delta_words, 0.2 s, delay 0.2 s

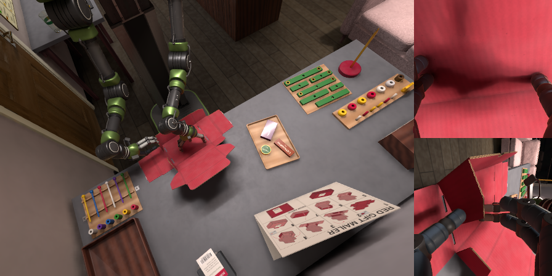R -380 940 403, 74 47 48, 37 -88 28, 39, tips 0 -29 146, 12 27 146, -12 27 146. L -194 1016 425, 3 99 -12, 96 1 29, 118, tips 0 67 145, 12 -69 145, -12 -66 147. Base. Camera 1813, -10 91 41, 99 11 0

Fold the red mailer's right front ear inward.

R left 4 away 18 open 1t500500500i500500500m500500500 L left 5 down 8 away 20 tipright 1 close 2t500500500i500503501m500501500 B500500500
